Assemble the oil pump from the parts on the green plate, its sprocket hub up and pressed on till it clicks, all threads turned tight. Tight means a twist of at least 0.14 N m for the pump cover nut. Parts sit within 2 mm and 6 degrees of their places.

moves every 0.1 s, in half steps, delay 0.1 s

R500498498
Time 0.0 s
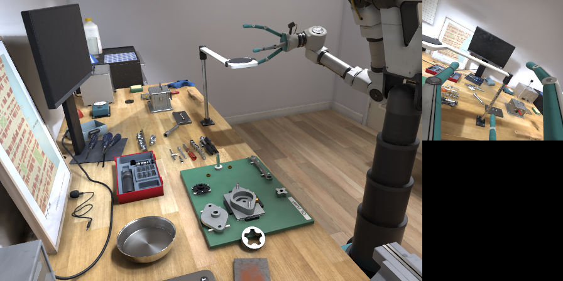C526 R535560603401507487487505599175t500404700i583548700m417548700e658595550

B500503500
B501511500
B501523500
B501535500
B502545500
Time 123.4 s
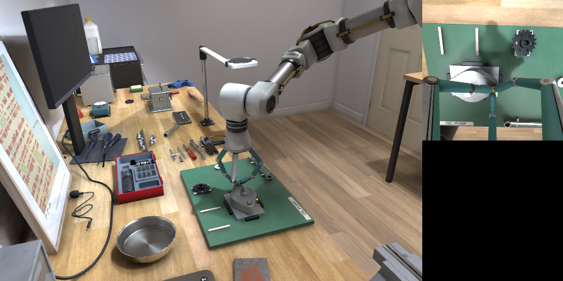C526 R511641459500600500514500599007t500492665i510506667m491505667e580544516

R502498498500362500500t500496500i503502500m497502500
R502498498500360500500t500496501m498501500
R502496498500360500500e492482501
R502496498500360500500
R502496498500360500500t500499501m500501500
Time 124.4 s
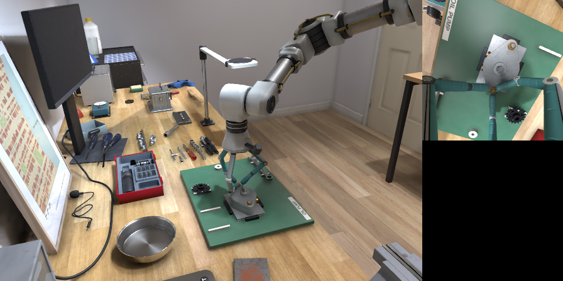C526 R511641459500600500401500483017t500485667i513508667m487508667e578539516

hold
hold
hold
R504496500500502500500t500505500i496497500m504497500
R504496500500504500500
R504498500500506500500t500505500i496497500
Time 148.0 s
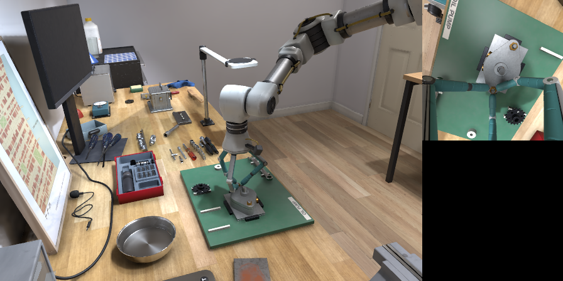C526 R511642459500600500401500483017t500485667i513507667m487507667e577538516

hold
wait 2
R502496500500502500500t500504500i496498500m504498500
R502496498500504500500
R502498498500506500500t500505500
R504498498500514500500t500504500i496498500m500500501
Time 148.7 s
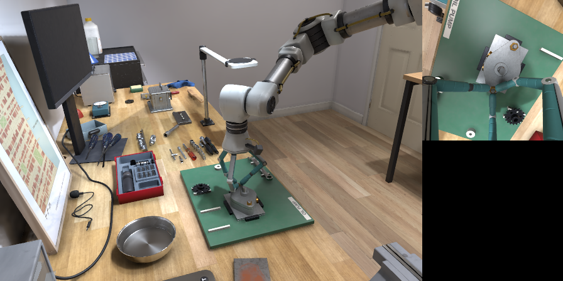C526 R511641459500600500401500483010t500488667i510506667m490506667e577538516

R504498500500550500500t500500501i499500500m501500500
R504498500500592500500t500502498i497498498m504498498
R502500500500624500500t500502498i496498497m506496497
R502500500500636500500m505496497e506512499
R504498500500640500500t500502499
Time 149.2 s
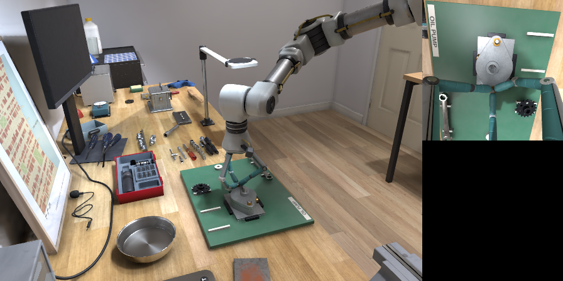C526 R511641459500600500404500527008t500491666i510505667m491506667e578540516

R504498498500640502500t500502499i494497497m505497497
R504498498500640502500t500503498m506497496
R504498498500640500500t500504498i493496496m507497496e506514499
R504498498500640500500
R504498498500632500500i492495496m508496496
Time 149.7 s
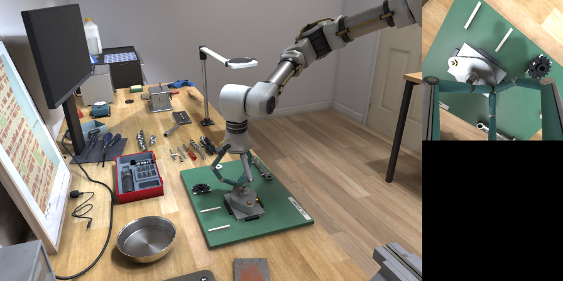C526 R511641459500600500472500596007t500492665i509505667m491505667e579543516

R504498498500594502500t500504498
R504498500500552500500
Ri492495495
hold
Ri493496496m507497496
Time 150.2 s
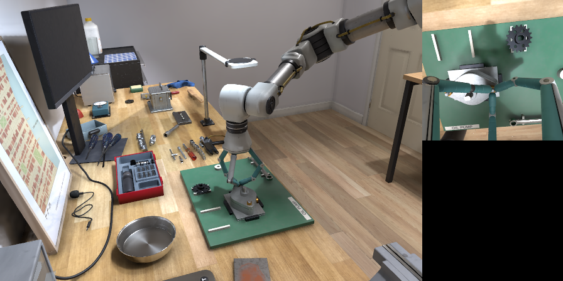C526 R511641459500600500534500594006t500492666i510505667m491504667e580545516

Ri492495495
R502498498500496502500t500502499i496497498m504498498
R502500498500492502500t500500499i499500500m501500500
R502500498500466502500t500499500i501500500m499500500
R502500500500426500500t500498500i502501500m498501500e494490499
R502500500502388500500t500497500i502501500m497502500
